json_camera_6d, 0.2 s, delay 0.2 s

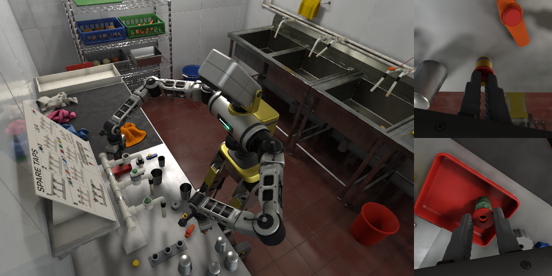R -461 102 1358, -7 73 68, 24 -65 72, 27. L -6 383 1114, 13 69 72, -27 -67 69, 8. Base. Camera 1095, 7 -73 -68
{"right": {"position": [-0.461, 0.102, 1.358], "rotation": [-0.968, -0.214, 0.132, 0.242, -0.652, 0.718], "gripper": 0.027}, "left": {"position": [-0.006, 0.383, 1.114], "rotation": [-0.953, 0.285, -0.099, -0.272, -0.670, 0.691], "gripper": 0.008}, "base": [0.000, 0.000, 0.000]}

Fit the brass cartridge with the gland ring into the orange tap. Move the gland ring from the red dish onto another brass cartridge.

{"right": {"position": [-0.448, 0.047, 1.299], "rotation": [-0.968, -0.213, 0.134, 0.243, -0.653, 0.718], "gripper": 0.000}, "left": {"position": [-0.003, 0.354, 1.087], "rotation": [-0.953, 0.286, -0.099, -0.272, -0.670, 0.691], "gripper": 0.000}, "base": [0.000, 0.000, 0.000]}
